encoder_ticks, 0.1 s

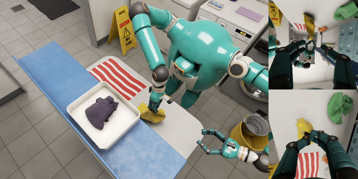R joints 138 35 -111 94 122 -53 68, 472 52 1022, 15 16 -98, 98 7 16, 0, tips 0 -5 145, 12 1 145, -12 3 146. L joints 33 97 -30 96 -12 65 -5, 433 310 1036, 16 -92 -37, 98 17 0, 40, tips 0 29 146, 12 -28 146, -12 -28 147. Torso joints 459. Base. Camera 845 239 1809, -41 -37 -83, -70 72 2
3620,2447,782,3117,3440,1447,2820,0,0,-5,145,12,1,145,-12,3,146,2421,3155,1702,3143,1917,2785,1986,40,0,29,146,12,-28,146,-12,-28,147,459,0,0,2048

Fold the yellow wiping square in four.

3626,2481,793,3115,3461,1434,2766,0,0,24,125,12,-21,132,-12,-21,132,2420,3156,1702,3144,1917,2785,1986,40,0,29,146,12,-28,146,-12,-28,147,459,0,0,2048
